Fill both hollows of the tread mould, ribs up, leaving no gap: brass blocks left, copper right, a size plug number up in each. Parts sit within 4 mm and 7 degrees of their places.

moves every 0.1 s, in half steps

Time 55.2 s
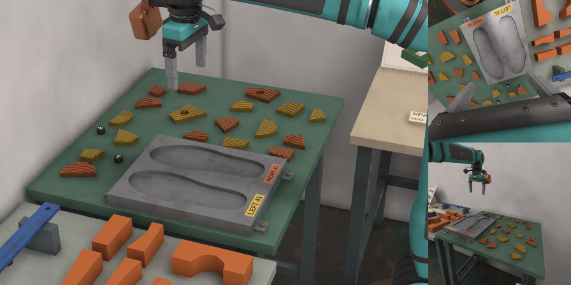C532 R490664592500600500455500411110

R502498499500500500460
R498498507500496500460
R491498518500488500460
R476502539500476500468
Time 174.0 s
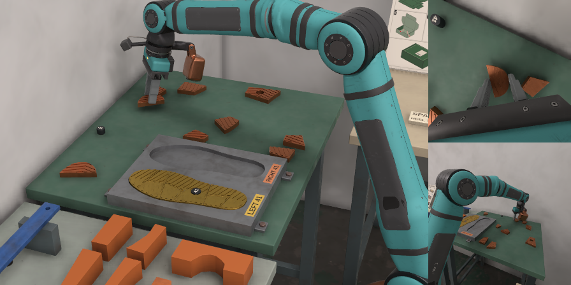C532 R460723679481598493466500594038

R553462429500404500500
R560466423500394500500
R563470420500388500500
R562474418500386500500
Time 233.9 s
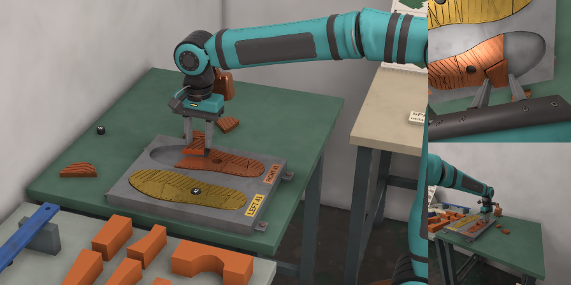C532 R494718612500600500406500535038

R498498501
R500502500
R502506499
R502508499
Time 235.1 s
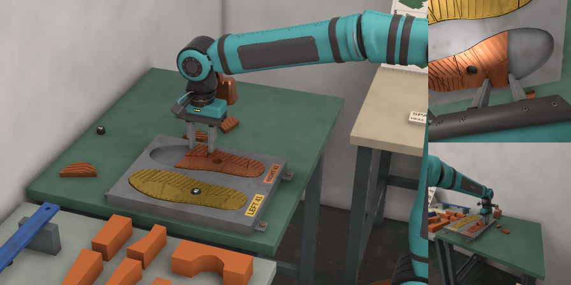C532 R496721612500600501406500535038

hold
R502498499500500500510
R502498499500500500507
hold
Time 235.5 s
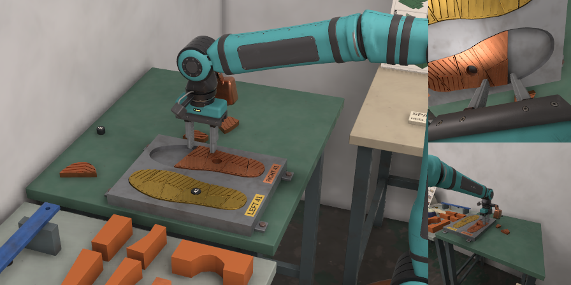C532 R496721612500600501406500535046

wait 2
R502490499
R503482501
R504472507500504500500
R510466520500508500500
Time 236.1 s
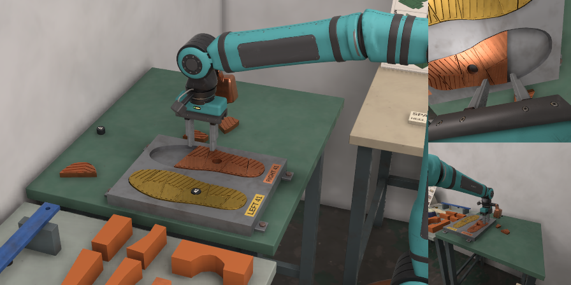C532 R496720612500600501406500535045

R521466546500518500500
R530468575500528500515
R541476605500538500500
R550484627500546500500
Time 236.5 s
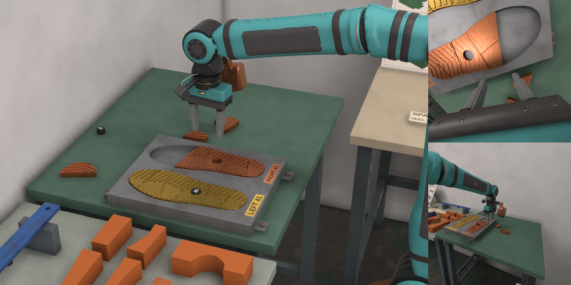C532 R500714623500600500412500548061

R557494642500552500500
R557504643500554500500
R553514630500548500500
R545524610500540500500
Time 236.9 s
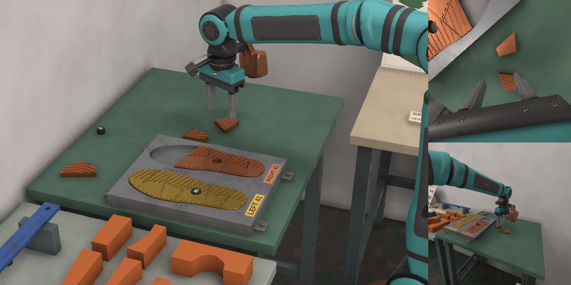C532 R509715645500600499430500571060

R530532575502528499500
R517538541
R507536515
R503528503
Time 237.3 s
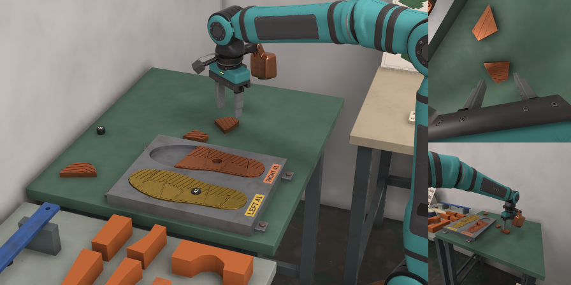C532 R513720655500600500439500579060

hold
hold
hold
hold
R501510497
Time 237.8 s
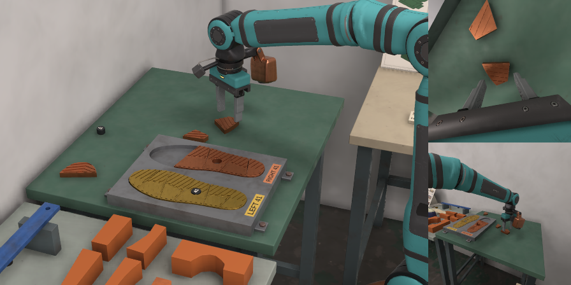C532 R513723655500600500439500579060

R502522499
R502528499
R502524499
hold
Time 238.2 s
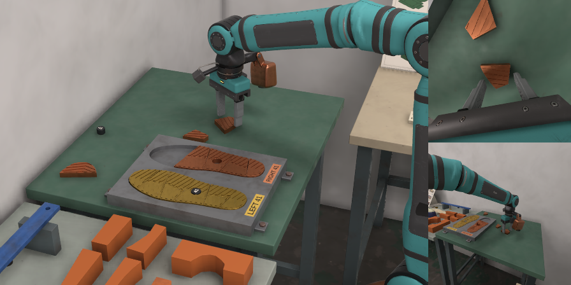C532 R513727655500600500439500579060

R501504497500502500460
R501500497500502500460
R501498497500500500460
R499498498500500500490
